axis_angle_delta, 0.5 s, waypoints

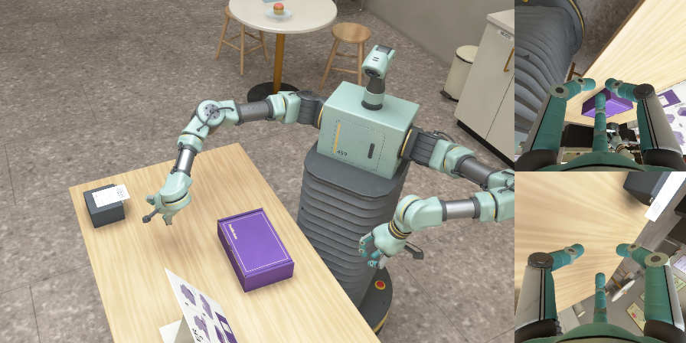R 514 -496 911, -34 -52 -78, -55 -56 62, 55, tips 0 -36 147, 31 17 147, -31 18 146. L 421 185 987, 1 -31 -95, 85 50 -16, 18, tips 0 17 147, 15 -8 146, -14 -8 147. Base. Camera 1404 309 2127, -66 -34 -67, -49 87 4

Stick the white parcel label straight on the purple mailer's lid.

right position: 2.2 -11.2 -1.8; rotation: -0.32 0.52 0.79 21.5; gripper: 5.6; thumb: 0.0 0.0 0.0; index: 0.0 0.0 0.0; middle: -0.1 0.1 0.0
left position: 0.0 0.0 0.0; rotation: 0.31 0.95 -0.03 0.1; gripper: 1.8; thumb: 0.0 0.0 0.0; index: 0.0 -0.1 0.0; middle: 0.0 0.0 0.0
base: 0.0 0.0 0.0
